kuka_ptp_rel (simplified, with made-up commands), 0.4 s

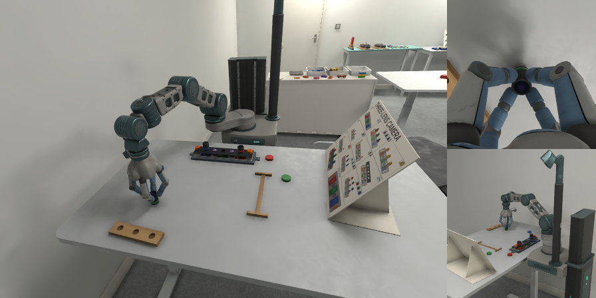R joints 49 -38 51 54 -1 76 -121, 671 -230 51, 1 0 -100, -34 94 0, 25, tips 0 -21 157, 21 0 157, 0 22 157, -22 0 157. Torso joints 577. Base. Camera 1165 189 568, -82 -23 -52, -23 97 -7

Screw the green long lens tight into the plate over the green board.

PTP_REL {A1 2.08, A2 -3.10, A3 -5.19, A4 3.74, A5 -0.22, A6 1.50, A7 -1.75}
GRIP(9.6)
SET_thumb({thumb_x 0.0, thumb_y -1.5, thumb_z 0.8})
